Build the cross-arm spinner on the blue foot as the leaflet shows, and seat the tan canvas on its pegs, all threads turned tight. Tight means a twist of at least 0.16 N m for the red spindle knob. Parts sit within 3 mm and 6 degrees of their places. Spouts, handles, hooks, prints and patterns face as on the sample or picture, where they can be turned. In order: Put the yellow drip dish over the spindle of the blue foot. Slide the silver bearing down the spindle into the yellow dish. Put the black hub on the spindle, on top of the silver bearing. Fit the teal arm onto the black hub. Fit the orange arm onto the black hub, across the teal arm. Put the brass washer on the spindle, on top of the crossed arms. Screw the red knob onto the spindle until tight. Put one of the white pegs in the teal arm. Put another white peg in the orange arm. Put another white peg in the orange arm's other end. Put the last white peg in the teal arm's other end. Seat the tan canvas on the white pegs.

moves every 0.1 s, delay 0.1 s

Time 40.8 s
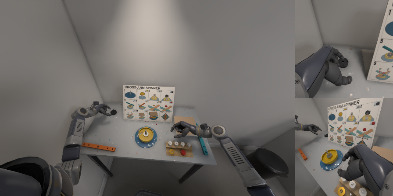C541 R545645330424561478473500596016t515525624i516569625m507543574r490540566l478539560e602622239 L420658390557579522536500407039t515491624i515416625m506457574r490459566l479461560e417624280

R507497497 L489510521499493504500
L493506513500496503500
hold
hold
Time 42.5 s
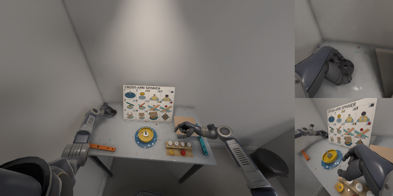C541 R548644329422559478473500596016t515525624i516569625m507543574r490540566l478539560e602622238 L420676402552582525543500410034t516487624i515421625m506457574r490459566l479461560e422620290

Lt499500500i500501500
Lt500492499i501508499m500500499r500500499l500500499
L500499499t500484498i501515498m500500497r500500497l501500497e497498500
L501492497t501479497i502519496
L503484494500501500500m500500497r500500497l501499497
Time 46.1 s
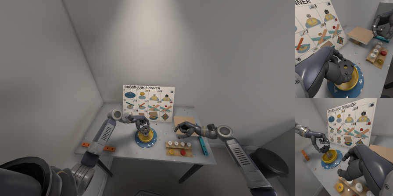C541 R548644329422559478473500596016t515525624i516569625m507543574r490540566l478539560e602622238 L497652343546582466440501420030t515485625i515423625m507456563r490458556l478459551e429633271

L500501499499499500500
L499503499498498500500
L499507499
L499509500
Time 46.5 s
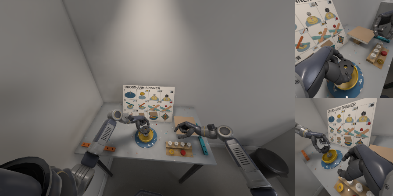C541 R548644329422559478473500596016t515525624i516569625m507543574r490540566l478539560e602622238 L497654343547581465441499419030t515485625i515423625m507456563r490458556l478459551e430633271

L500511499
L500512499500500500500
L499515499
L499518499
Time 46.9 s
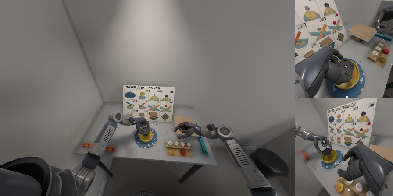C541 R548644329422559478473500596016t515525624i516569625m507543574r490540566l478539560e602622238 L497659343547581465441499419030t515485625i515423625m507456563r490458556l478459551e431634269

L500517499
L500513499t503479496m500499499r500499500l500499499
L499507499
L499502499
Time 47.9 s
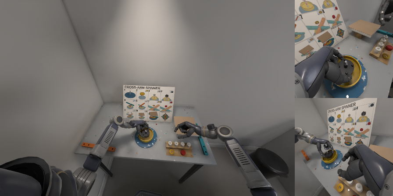C541 R548644329422559478473500596016t515525624i516569625m507543574r490540566l478539560e602622238 L497665343547581465441499419034t516487625i515421626m507455562r490457556l478458551e432634268

Lt500503500i500497500
Lt500505500i500494500m500501503r500501502l500501501
Lm500501506r500501504l501503503
Rt500497501i500504501m499500502 Lt499502500l500501504
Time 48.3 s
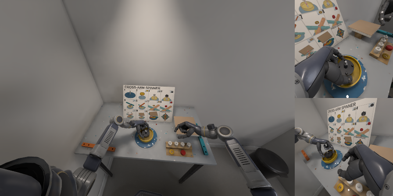C541 R548644329422559478473500596016t515525624i516569625m507543574r490540566l478539560e602622238 L497665343547581465441499419040t516491625i515416626m507456565r490458558l478460552e432634268

Rt500487502i500513502m499502516 Lm500500506r500501506l500501503
Rt500477502i504526502m498521540 Lm500500506l501501505
Rt501473500i506525500m498544546 Lr500501505
Rt500476497i506518498m501552531 Lr500500502l501500504
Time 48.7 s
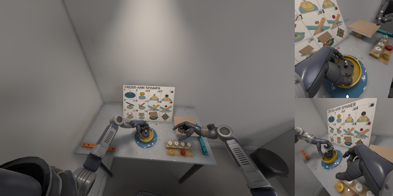C541 R548644329422559478473500596061t515503626i519594627m504563615r490540566l478539560e602622238 L497665343547581465441499419041t515492625i515415626m507456573r490459564l479461558e432634268

Rt500485497i505511497m502537510 Lm499501501r500500502
Rm502521500
Rm501512499
hold
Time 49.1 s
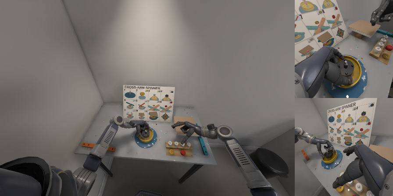C541 R548644329422559478473500596096t515489623i524603625m506604625r490540566l478539560e602622238 L497665343547581465441499419041t515492625i515415626m506457574r490459566l479461560e432634268

Rt500501500i500499500m500497500 L499498499
R502500498500502499500t500510501i500490500m500488500 L499492500
R505501498500506497500t500516501i500490500m500488500 L497484500
R509502498501511495500t500515501i500493499m500488500 L488479499499496499500e494498499
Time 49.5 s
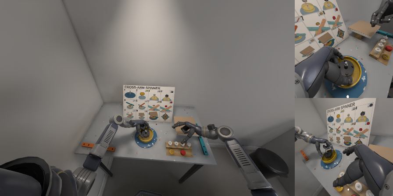C541 R549644329422560481477500597082t515498624i524593626m506595625r490540566l478539560e602622236 L497662344547581465441499419041t515492625i515415626m506457574r490459566l479461560e431634269

R513503497501514494500t500512500i500492499m500488500 L477477499499492498500
R514503496501516493500t500513500i500489500m500488500e495504476 L468480497499488497500
R514503496501517493500t500513500i500489500m500488500e495503477 L461485496498485497500
R514503497500517493500t500511500i500488500m500488500e493504479 L458487496498483496500
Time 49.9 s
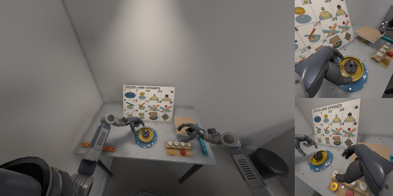C541 R555646329427568500501500600052t515514625i524582626m506581625r490540566l478539560e600624226 L484653343555579473457499410041t515492625i515415626m506457574r490459566l479461560e432636261

R514503498499517492500t500509500i500488500m500488500e490504482 L458488496498483496500
R514503498499517492500t500499500i500499500m500499500r500500499l501500499e489505484 L458489496499484496500
R514504497498517492500t500506499i500497499m500497499r500500498l501500498 L458488495499484496500
R514504497498517492500t500504500i500496500m500497500r500500499l501500500 L458488495499483496500
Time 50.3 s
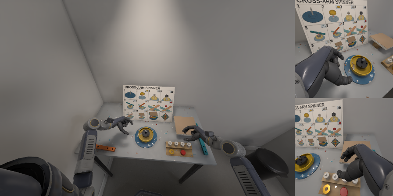C541 R562648329438576517527500596038t515521624i524574625m506573625r490540566l479539559e594626218 L466648342566574488482500402041t515492625i515415626m506457574r490459566l479461560e438638252

R514504498498517493500i500495500r500500501 L459488495499483496500
R514504498497517493500t500499500i500501500m500500501r500500501l500500501 L459488495500484495500
R514504498496517493500t500507498i500497499m500496499r500500499l500500499 L459488495500484495500
R515504498495517493500t500501500i500498500m500499500r499500500l500501500e488506503 L459487495500483496500
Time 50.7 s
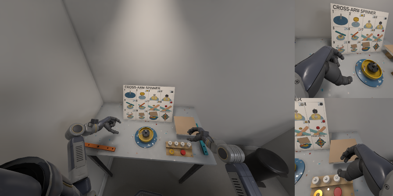C541 R569650329452583529551500586029t515525624i524570625m506569625r490540566l479539560e585631216 L447642341572569505507500400041t515492625i515415626m506457574r490459566l479461560e443639249

R515504498495517493500r500500501l500501500e500501505 L459488495501483496500
R515504499495517494500r500500501l500500501e503500507 L460488495501483496500
R514504499495518494500m500501500e495504511 L460488495501483496500
R514504499495518494500e486509514 L460488495502484496500
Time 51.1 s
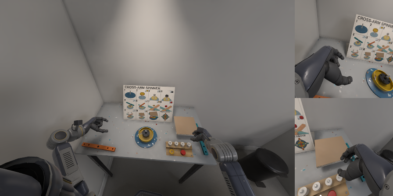C541 R576652329468589533572500569028t515525624i524568625m506568625r490540566l479539560e584632219 L429637340572565525534500406041t515492625i515415626m506457574r490459566l479461560e444639248

R514503499494517495500e482510517 L460488495502484496500
R514504499494517495500e479510520 L464489495502485497500
R514505499494517496500 L470490496502487498500
R515505499493517496500 L479493497501491498500
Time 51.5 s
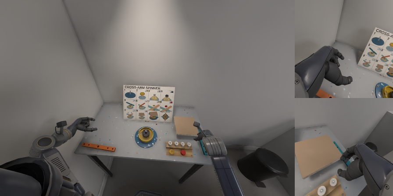C541 R584654329483594531588500548028t515525624i524568625m506568625r490540566l479539560e577636227 L414632339567560543554500416041t515492625i515415626m506457574r490459566l479461560e443639248

R515504500493517496500 L486495498501494499500
R515504500493517497500 L493497498501496499500
R515504500493517498500
R515504500493517499500 L501499499500500500500
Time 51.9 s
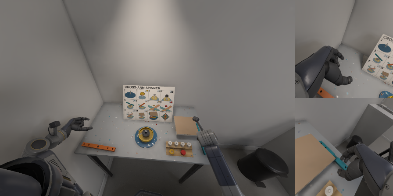C541 R591656329494597523597500523028t515525624i524568625m506568625r490540566l479539560e583634238 L409631339565558548559500419041t515492625i515415626m506457574r490459566l479461560e443639248

R515504500493517499500 L501500499
R514503500493516499500
R512503501494513499500e511489523 L500500499
R509502500495510500500
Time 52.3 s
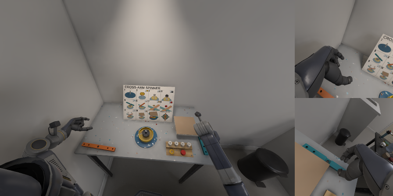C541 R597658329500599514600500499028t515525624i524568625m506568625r490540566l479539560e588630249 L410631339565559548559500419041t515492625i515415626m506457574r490459566l479461560e443639248

R506501499497507500500
hold
R501499499
R501499499500500500500
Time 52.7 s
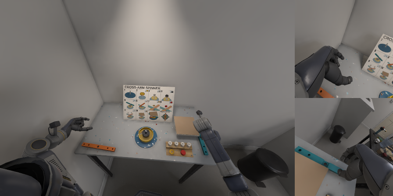C541 R598659329501599511600500493028t515525624i524568625m506568625r490540566l479539560e588628251 L409631339565559548559500419041t515492625i515415626m506457574r490459566l479461560e443639248

hold
hold
hold
R499509500
R499519501
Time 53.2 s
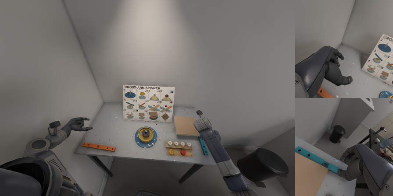C541 R599660329501599511600500493028t515525624i524568625m506568625r490540566l479539560e588629251 L410631339565559548559500419041t515492625i515415626m506457574r490459566l479461560e443639248

R499527502
R499530502
R499525501500500500500
R500517500t500504500i500496500m500496500
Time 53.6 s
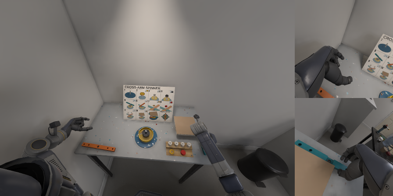C541 R598672330501599510600500493028t515525624i524568625m506568625r490540566l479539560e585630250 L410631339565559548559500419041t515492625i515415626m506457574r490459566l479461560e443639248

R501509500t500505500i500495500m500495500
R500503499t500505500i500495500m500495500
Rt500499500i500499500
R500500499t500506498i500497499m500497499r500500499l500500499
Rt501513496i499495498m500495497r500500497l500500497
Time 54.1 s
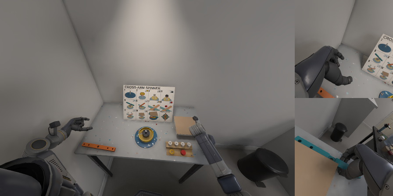C541 R598675330501599511600500493022t515527625i524564626m506564626r490540566l479539560e585631250 L410631339565559548559500419041t515492625i515415626m506457574r490459566l479461560e443639248

Rt501519495i499493498m499493497l501500497
Rt501517495i499493498r500500497
Ri499492498r500500497l501501497
R500498499m500492497r500500497
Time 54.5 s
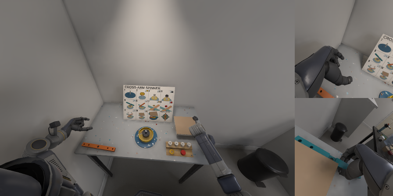C541 R598675330501599510600500493019t515530624i524564625m506564625r490540563l479539557e585631250 L410631339565559548559500419041t515492625i515415626m506457574r490459566l479461560e443639248

R500491499501500500500r500500497l500500498e504498500
R500481499502500500500r500500497l500500498e506497501
R500467499e507495504
R498457499501499500500r500501497l500501498e509493509
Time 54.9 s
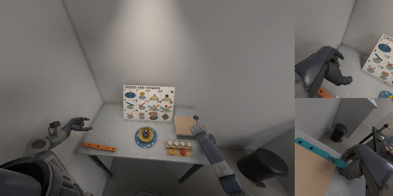C541 R598669330501599512600500493019t515530624i524564625m506564625r490540559l479540554e586630250 L410631339565559548559500419041t515492625i515415626m506457574r490459566l479461560e443639248

R490454500500495500500e509492511
R481458502500490500500e508492512
R472470503500485500500t502516495r500501499l500501499e504494510
R465482503500482500500e500497506
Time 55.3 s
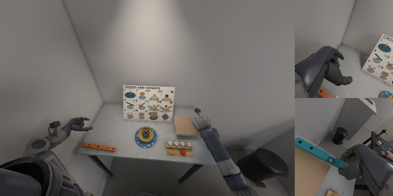C541 R594652331500599513600500501019t515530624i524564625m506564625r490541557l478541552e589627254 L409631339565559548559500419041t515492625i515415626m506457574r490459566l479461560e443639248

R463489504500481500500e498499505
R463493504500481500500r499502499e498500505
R464496504500482501500e497500505
R464498504501482501500e497500504
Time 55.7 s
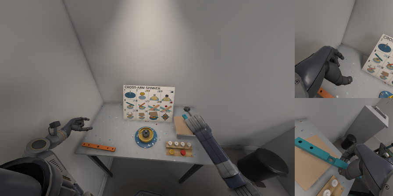C541 R576646333496599512595500532019t515530624i524564625m506564625r490542556l478542551e589626257 L410631339565559548559500419041t515492625i515415626m506457574r490459566l479461560e443639248

R463499504501481500500e497499505
R463500504500481500500e497499506
R465500504500482501500e497498507
R466500504501482501500e498498507
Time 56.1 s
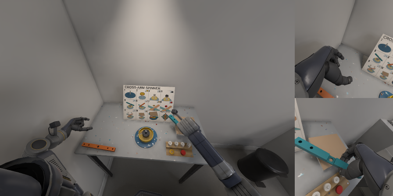C541 R559646335493599510582500557019t515530624i524564625m506564625r490543556l478542551e587626259 L410631339565559548559500419041t515492625i515415626m506457574r490459566l479461560e443639248

R465500504501482501500e498498508
R466501504500483500500e497497509
R467501503500483500500e497497509
R468501503501483501500e498497509
